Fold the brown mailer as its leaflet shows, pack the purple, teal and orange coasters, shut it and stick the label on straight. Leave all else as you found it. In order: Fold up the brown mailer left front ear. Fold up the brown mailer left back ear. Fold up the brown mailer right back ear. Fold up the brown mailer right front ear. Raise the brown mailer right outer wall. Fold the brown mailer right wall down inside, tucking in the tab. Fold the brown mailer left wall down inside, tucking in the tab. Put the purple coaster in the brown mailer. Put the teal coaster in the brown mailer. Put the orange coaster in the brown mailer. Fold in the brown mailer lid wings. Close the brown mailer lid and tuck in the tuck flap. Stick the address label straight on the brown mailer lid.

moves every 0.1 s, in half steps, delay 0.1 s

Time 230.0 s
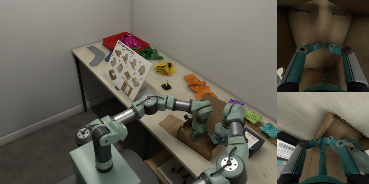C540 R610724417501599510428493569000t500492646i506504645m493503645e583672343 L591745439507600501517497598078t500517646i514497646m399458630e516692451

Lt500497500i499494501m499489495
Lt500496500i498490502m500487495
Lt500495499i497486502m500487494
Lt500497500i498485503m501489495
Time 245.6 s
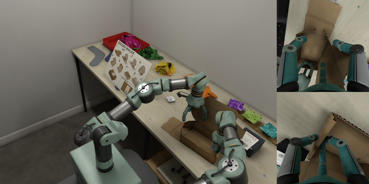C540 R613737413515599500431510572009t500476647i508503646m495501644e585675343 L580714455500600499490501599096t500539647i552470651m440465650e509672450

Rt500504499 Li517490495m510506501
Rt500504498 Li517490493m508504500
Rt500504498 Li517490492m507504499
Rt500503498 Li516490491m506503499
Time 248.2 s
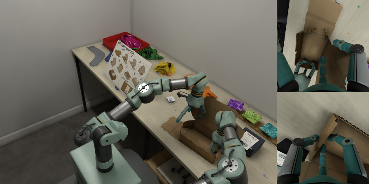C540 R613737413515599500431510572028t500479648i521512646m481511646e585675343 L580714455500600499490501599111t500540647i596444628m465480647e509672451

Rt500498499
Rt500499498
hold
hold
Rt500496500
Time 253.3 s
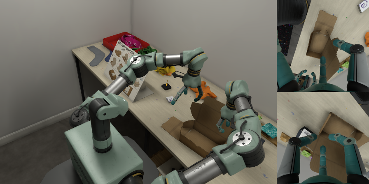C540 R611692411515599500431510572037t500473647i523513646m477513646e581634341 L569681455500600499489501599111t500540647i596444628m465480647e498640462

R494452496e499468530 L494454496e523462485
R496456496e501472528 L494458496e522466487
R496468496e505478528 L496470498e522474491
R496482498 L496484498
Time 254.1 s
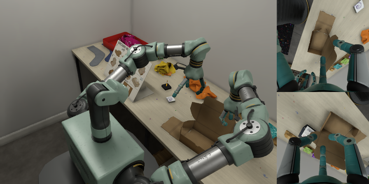C540 R611680411515599500431510572037t500473647i523513646m477513646e582622340 L569670455500600499490501599111t500540647i596444628m465480647e498628463

hold
Lt500509501i492505507m491494500
Lt500532500i466520519m473484499
Lt500538500i476514517m470483500
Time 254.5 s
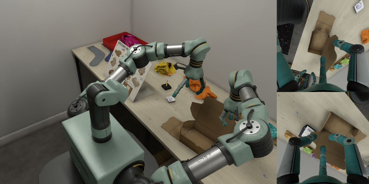C540 R611680411515599500431510572037t500473647i523513646m477513646e582622340 L569669455501600499489501599112t500541647i595445629m464480647e498628463

Lt500531499i484509511m475486499
Lt500516499
Lt500505500m492495499
Lt500502500
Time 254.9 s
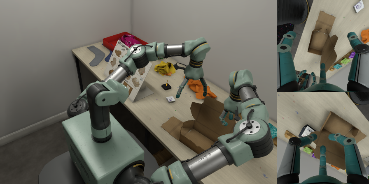C540 R611680411515599500431510572037t500473647i523513646m477513646e581622340 L569669455501600499489501599142t500579647i572459645m435463647e498628463

hold
hold
R490540512510500502500 L486518502496492498500t500498499i498501500m502501500
R483580525520498505500 L478534505492484496500t500490500i490505500m509505500
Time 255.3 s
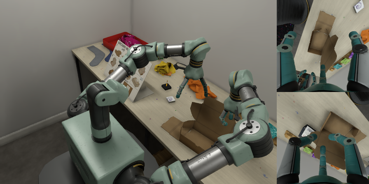C540 R611680411515599500431510572037t500473647i523513646m477513646e581622340 L569669455501600499489501599142t500582647i572459646m429459647e498628463

R477614535528496505500 L472550509490476494500t500488500i489506500m510506500
R477616539530494505500 L474552511490476494500t500489500i490506500m510506500
R477614539532494505500 L474550511490476494500t500492500i490506500m509505500
R477612537530496505500 L472548509488476492500t500494500i490506500m510506500
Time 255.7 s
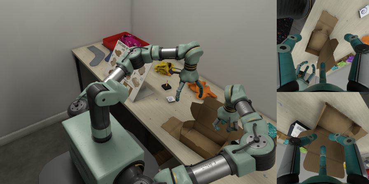C540 R608698418512598516429497570037t500473647i523514646m477513646e588634337 L566677457505600494476506597122t500569647i560466647m440466647e494635471

R479612531528496505500 L472550509488476492500t500495500i490506500m510505500
R483612525522498505500 L472550509490476494500t500495500i490506500m510505500
R491610516514498502500 L472550509490478494500t500493500i490506500m510506500
R496606510 L472548509490478494500t500492500i490506500m510506500
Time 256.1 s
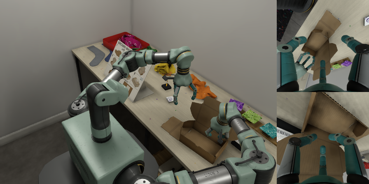C540 R605718424508595531428484568037t500473647i523514646m477513646e593650334 L561686459510599489463514592100t500562647i548473647m452472647e487645479

R498602504 L472550509488476494500t500491500i490506497m510506499
R498598502502500500500 L472550509488476494500t500491500i490506494m510506494
R498588500 L474550509490476494500t500491500i496502498m504503498
R498574498 L474550509490478494500t500492500i497502496m504503495
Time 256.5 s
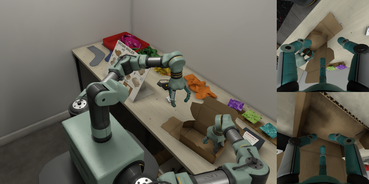C540 R605736426508594533428483567037t500473647i523514646m477513646e594662336 L557694461516597485451521585073t500552647i535480643m464479644e480654485

R498558498 L474550507490478494500t500489494m502501497
R498544496 L476552507488478492500t500497499i494503497m506503497
R496528498 L480558507488478492500t500488498i486508494m515508494
Rt500497501 L486564510488480492500t500497497i499500500m500500499
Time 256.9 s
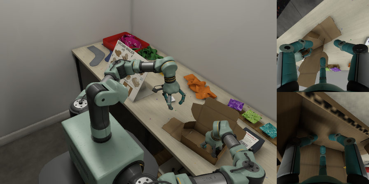C540 R606744426509594533428483567036t500475646i522514646m477513646e594669336 L553703462523596482441529576061t500542644i532482640m468482640e473664489

Rt500495501i502499501 L494572512488482492500t500490497i493504498m507504498
Rt500494502i503498502 L500574510488486492500t500503497i508495502m492495502
Rt500492503i505497503 L508574508488490490500t500502498
Rt500492504 L516574505488494490500
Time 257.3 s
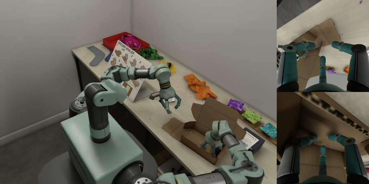C540 R605744426509594533428484567036t500475645i522513646m477513646e593669337 L552714464529593478436536568048t500535642i526485639m474485639e466676491

Rt500491505i505497503 L522574505488498490500
L524574505490498490500
L524574505490500490500m499500500
L528572501492500490500
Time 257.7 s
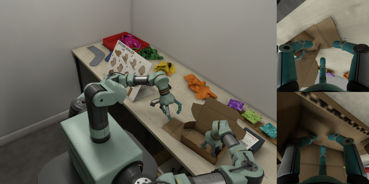C540 R605743426509594533428483567036t500474647i522512647m477513646e593669337 L556728465536589472437546563060t500538640i533481640m467481640e464687489

L541558477494500492500
L556540454
Rt500499499i502502499 L560522440
Rt500500498i503503498 L556512444
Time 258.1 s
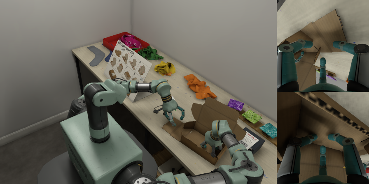C540 R605743426509594533428484568036t500474647i522512647m477513646e593669337 L562737463540586469439550561061t500538640i533481640m467481640e467695486

Rt500500497i505503498 L550504452
Rt500498499i506502499 L546502454
Rt500496501i507501502 L544502455500500500500
Rt500494504i505499503 L544502453
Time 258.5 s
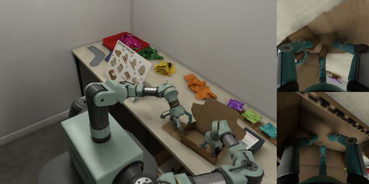C540 R606744426510594532428484567035t500476643i522514643m477513646e593669338 L572738453540586469439550561060t500538640i533481640m467481640e477696481

L544500453
L542502455
L529502469
L515504482i500499501m500499501
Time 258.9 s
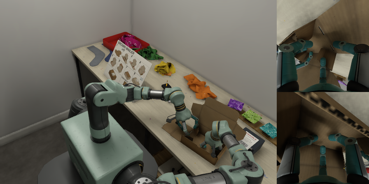C540 R605744426509594533428483567035t500477644i522513644m477513646e593670337 L580738445540586469439550561060t500538640i533481640m467481640e485696477

hold
Li501499501m500499501
Lm500499500
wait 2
R492522496 Lt500496496i494504492m507504492
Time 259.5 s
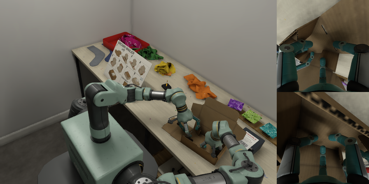C540 R606744426509594533428483567035t500477644i522513644m477513646e593670337 L581738444540586469439550561061t500538640i533481641m467480641e487697475

R488522500 Lt500491494i498502499m502502499
R484520501 Lt500492497i493505498m507505498
R482520503 L494502502t500488495i486508495m514509495
R478520505 L471500519t500484493i476514486m525515486
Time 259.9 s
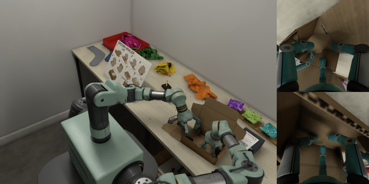C540 R605744427509594533428484567035t500476645i522512644m477513646e593670337 L581738444540586469439550561050t500531635i529483638m470483638e487696475

R474520509t500498503i501502503 L447498540t500486492i479512486m522513486
R466520513t500498504i498503503e491516534 L428494556t500506501i508495500m492496500
R459520517t500500504i496504503e489518536 L422494561500498500500
R457522519t500502503i498505502 L420494561t500511504i516491506e439500528
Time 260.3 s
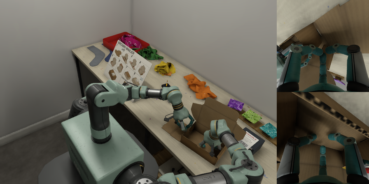C540 R604743428510594533428484567037t500472647i522512646m477513646e593669339 L574738449540586469439550561009t500517629i509495626m491495626e480696480

R455524518t500506501i500501500 L422492559502498504500
R461526515t500507499i502499499 L432494552510500512500
R464526513t500509496i502497499 L444490546519498521500
Rt500509494i502498499 L453488542527498527500
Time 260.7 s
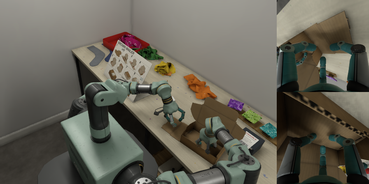C540 R599743431511594533428485568038t500472649i521515648m477513646e592668342 L561737460539588471437548561040t500528633i524486632m476486632e467695486

R480522503t500504494 L451496542529498527500
Rt500498496i507504502 L444516548525500525500
Rt500490501i512509505 L440538554521500521500
Rt500485505i514512505 L455536540
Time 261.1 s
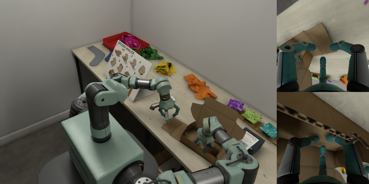C540 R596745432509594533428483567028t500480642i517508643m477513646e592669344 L552736469525596486431527567041t500528633i525486632m475486632e466686489

Rt500486507i513514505 L473522519506498506500
Rt500491506i513514504 L492506504
Rt500495506i512511504
Rt500497505i510504503
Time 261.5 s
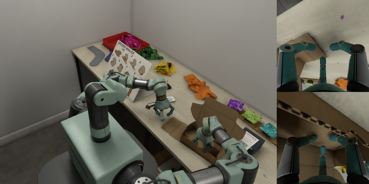C540 R595744433509594533428483567038t500475644i523517645m477513646e592669343 L545741474519598492429520567041t500528633i525486632m475486632e463686490

Rt500497505i506496503
Rt500493505i504487502
L502502498
hold
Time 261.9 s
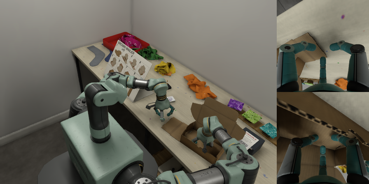C540 R596743432509594533428483567038t500477647i525519647m477513646e592668343 L546740474519598492429520568041t500528633i525486632m475486632e463686490

L504502498
hold
Rt500497497i498502499
R498524494t500493496i497503498 L500502498
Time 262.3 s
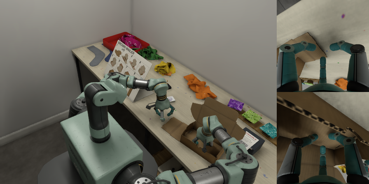C540 R596743433509594533428483567036t500476648i524512647m477513646e592668344 L546741474519598492429520567041t500528633i525486632m475486632e463686490

Rt500491496i496504498
R502508494t500490498i498504500 L516504487
R510486496500498500500t500489502i502504503 L545508466500502500500
R524478491t500490506i503501503 L560508456
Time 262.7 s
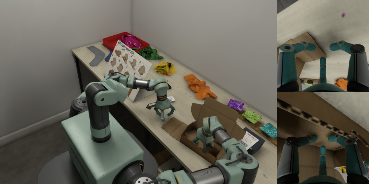C540 R596744433508594533428483567034t500475642i519514644m477513646e592669344 L546741474519598492429520567041t500528633i525486632m475486632e464686489

R539482481 L543506465
R539502475t500508502i502497500
R523522481
R504528492i501498500
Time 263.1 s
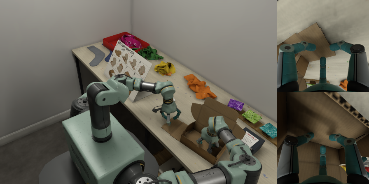C540 R601742431508594533427483566044t500464647i522515647m477513646e593668341 L555742469519598491429520568041t500528633i525486632m475486632e472687486

R496524496t500503500 L496500500
Rt500502500
Rt500502501
Rt500501502i501498501
